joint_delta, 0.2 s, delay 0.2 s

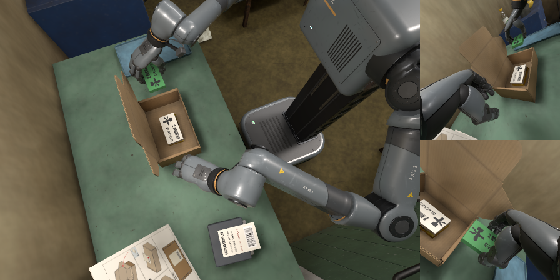R joints 25 40 -25 112 27 -81 38, 607 -210 931, 0 0 -100, 100 5 0, 53, tips 17 12 124, 27 81 125, 6 81 125, -16 81 121. L joints 26 57 -25 117 65 -58 1, 583 161 965, 12 -13 -98, -69 70 -18, 30, tips 17 -24 124, 26 -70 125, 6 -70 125, -15 -70 121. Torso joints 653. Base. Camera 579 294 1657, -10 -28 -96, -93 36 -1

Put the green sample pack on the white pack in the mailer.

R584374375445387445619485t501521497i499488499m500494499r500497500 L500500500499501501499501t500500500i500500500m500500500r500500500 B500500500
